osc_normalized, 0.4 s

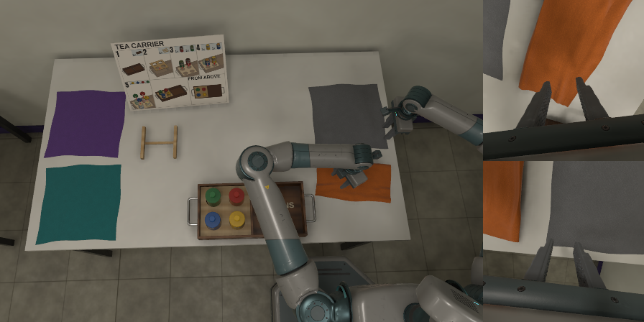R 702 -143 85, -1 1 -100, 100 -3 -1, 38. L 512 61 78, 0 0 -100, -88 -48 0, 47. Base. Camera 141 436 1417, 32 0 -95, -1 -100 0

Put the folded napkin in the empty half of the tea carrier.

[0.192, -0.004, -0.023, 0.002, 0.003, 0.026, 0.40, 0.042, -0.138, -0.045, -0.003, 0.006, 0.450, 0.27, 0.000, 0.000, 0.000]
